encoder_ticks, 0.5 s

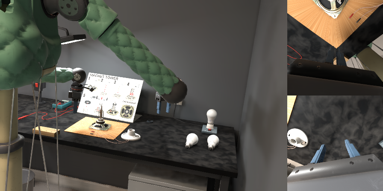R joints 26 46 -30 84 51 -89 -35, 764 -517 140, 0 0 -100, 77 -63 0, 63. L joints 39 25 -75 106 43 -96 9, 568 -30 122, -1 5 -100, -90 -43 -1, 10. Torso joints 931. Base. Camera -1024 -777 659, 95 21 -23, 23 -97 8
2340,2574,1709,3005,2630,1036,1647,63,2491,2327,1200,3256,2539,954,2153,10,931,0,0,2048

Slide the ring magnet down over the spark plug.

2441,2468,1614,2860,2592,1081,1437,62,2489,2388,1162,3328,2546,944,2069,10,931,0,0,2048
